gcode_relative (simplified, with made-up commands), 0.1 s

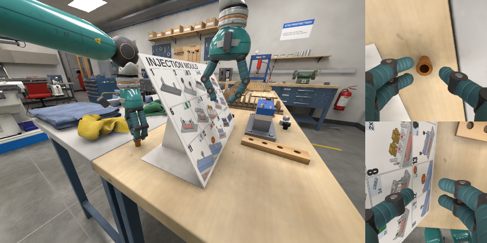R 539 -54 1023, 1 1 -100, -29 -96 -1, 30, tips 0 -24 145, 12 23 147, -12 23 147. L 536 207 895, 0 1 -100, 66 75 1, 31, tips 0 25 145, 12 -23 146, -12 -23 146. Base. Head 7 22. Camera 200 11 1079, 92 11 -37, 12 -99 0

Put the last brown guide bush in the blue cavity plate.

T1 G91 G1 X0.0 Y0.0 Z0.0 A0.0 B0.0 C0.0 S29.8
T2 G91 G1 X-0.1 Y0.4 Z-2.8 A0.0 B0.0 C0.0 S31.5
